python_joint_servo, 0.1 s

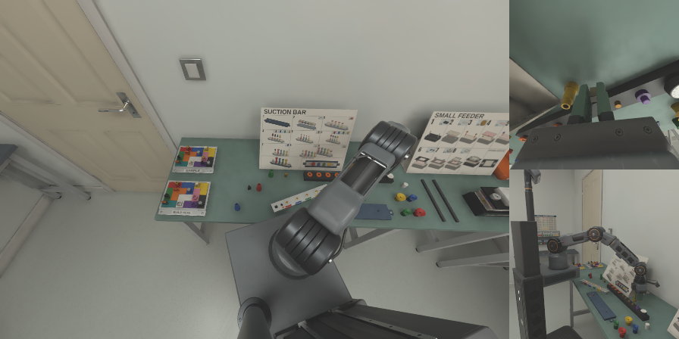R joints 63 67 64 0 49 -23, 328 -517 48, 0 -1 -100, -63 -77 0, 12. Torso joints 571. Base. Camera 7 145 785, 52 -16 -84, -30 -95 0
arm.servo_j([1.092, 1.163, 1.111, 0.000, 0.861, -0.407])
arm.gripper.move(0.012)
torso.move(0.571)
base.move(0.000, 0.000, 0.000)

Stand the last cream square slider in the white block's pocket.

arm.servo_j([1.080, 1.052, 1.211, -0.008, 0.879, -0.416])
arm.gripper.move(0.000)
